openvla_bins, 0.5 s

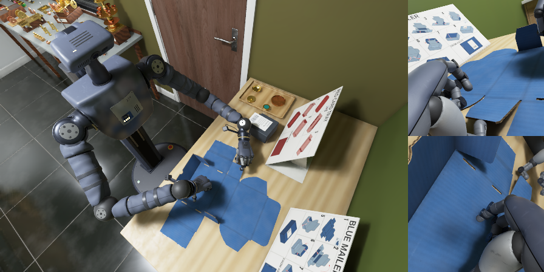R -10 266 957, 15 67 72, 59 -65 48, 67, tips 15 -13 123, 16 95 126, 6 44 74, -10 40 66, -21 39 60. L 176 159 995, -16 90 40, -12 -42 90, 28, tips 16 -18 106, 16 -78 107, 6 -44 75, -10 -40 66, -22 -39 60. Base. Camera 969, -9 -53 -84

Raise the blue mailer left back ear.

128 128 128 128 128 128 173 128 128 128 128 128 128 128 128 128 128 128 128 128 128 128 112 131 88 94 114 140 78 128 130 129 128 128 128 128 128 128 128 128 128 128 128 128 128 128 128
